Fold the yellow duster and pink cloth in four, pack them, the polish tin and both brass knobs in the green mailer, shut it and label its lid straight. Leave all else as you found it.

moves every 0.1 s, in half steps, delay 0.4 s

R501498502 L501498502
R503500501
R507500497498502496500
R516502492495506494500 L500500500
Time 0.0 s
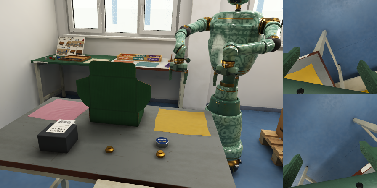C520 R567605592501600500571500430110e584525658 L626597540500600500571500430110e695534560

R527504487492510488500
R539504483488514484500e493502503
R549504476485518478500e495500507
R557500470482524473500e493504508
R566496466482530467500e492508511
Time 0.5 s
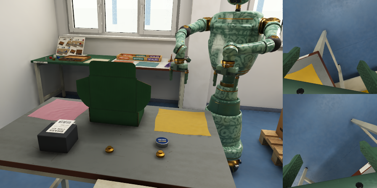C520 R569605591504600497569495428110e584526659 L626597539500600500571500430110e695534560

R568486461482534462500e492506511
R569476453480540459500e492506511
R568466447480546454500e489506514
R561454443481552447500e488506517
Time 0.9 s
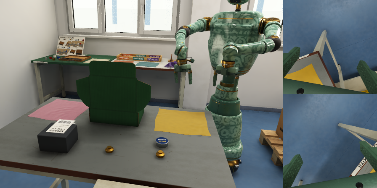C520 R580606585520597484554476420110e583526660 L626597540500600500571500430110e695534560

R549444441481558443500e486506518
R532432438484566439500e485502520
R515424439486570435500e485500520
R494418441489574432500e484500521
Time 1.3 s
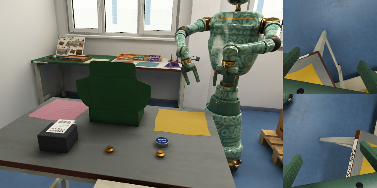C520 R595600575541583462516453413110e581527663 L626597540500600500571500430110e695534560

R474418446494578427500e484498521
R454426456498580423500e484498521
R440436467501582420500e485498523
R428452484505582418500
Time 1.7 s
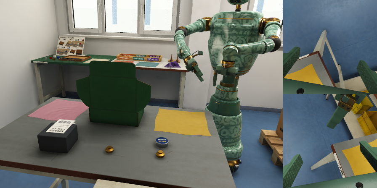C520 R600585561546557432451452427110e578527667 L626597540500600500571500430110e695534561

R424470499509582418500
R423492515513580418500e486498522
R428510530516580419500e487502524
R439530548519578420500e487500524
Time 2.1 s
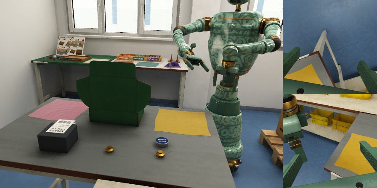C520 R589571553524536410404497474110e575526671 L626597540500600500571500430110e695534560

R452540561523576424500e487496524
R468548571528572429500e488494521
R484550581529568432500e489492519
R499550589533564440500
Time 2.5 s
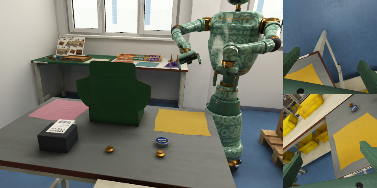C520 R573571557491541409422554532110e572525676 L626597540500600500571500430110e695534561

R512546594536560445500
R522540596537554453500
R530532594537548457500e493494517
R534524593536542465500e494496514
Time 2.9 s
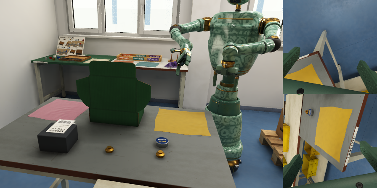C520 R567581573476567430486569571110e569524681 L626597539500600500571500430110e695534560

R537516589534536470500e495494512
R535508581532530475500e495494512
R533502573532524478500e497496508
R531500563527520482500e497496508
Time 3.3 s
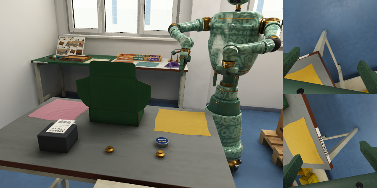C520 R572589594482590460537544582110e568522685 L626597540500600500571500430110e695534560

R526496554523516487500e498496505
R522494545520512490500e498500505
R516494532516510492500
R511496523511506495500
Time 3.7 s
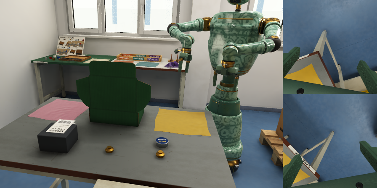C520 R580591611493599485560516579110e566521688 L626597539500600500571500430110e695534561

R506496513505502497500
R503498505
hold
hold
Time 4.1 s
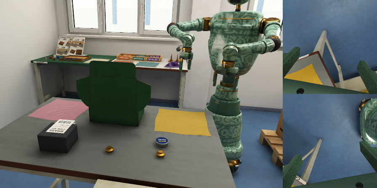C520 R584590619499600498567502574110e566520689 L626597540500600500571500430110e695534561

hold
B501499501
B503497503
B505495505
B507494507
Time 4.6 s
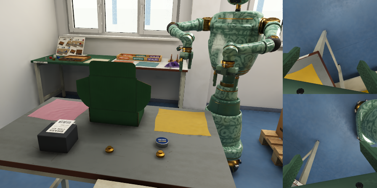C520 R585590620500600500567500574110e566520689 L626597540500600500571500430110e695534561

B509493508
B510491509
B511489511
B513488513
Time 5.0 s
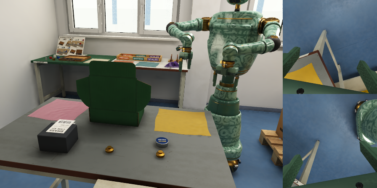C520 R582590618500600500566500575110e563520687 L625597538500600500572500431110e694534560

B515487514
B516486515
B517485517
B518484518
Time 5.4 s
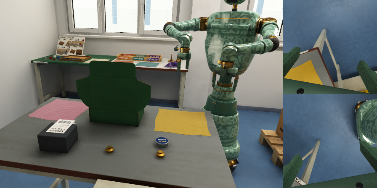C520 R578590615500600500564500577110e556520682 L623597536500600500574500433110e691534560

B519483519
B521482520
B522481521
B523480522
